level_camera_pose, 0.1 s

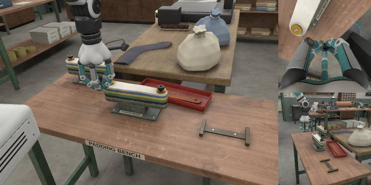R -155 369 661, 0 100 0, -63 0 -77, 18, tips 0 -17 145, 16 -5 146, 11 14 146, -10 14 146, -16 -6 146. Base. Camera 1333, -3 53 85, 100 6 0
R461592415500600500437500423018t500500500i500500500m500500500r500500500l500500500 B500500500

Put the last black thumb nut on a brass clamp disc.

R463590426500600500443500418003t500508496i488503494m489489492r508489493l514507492
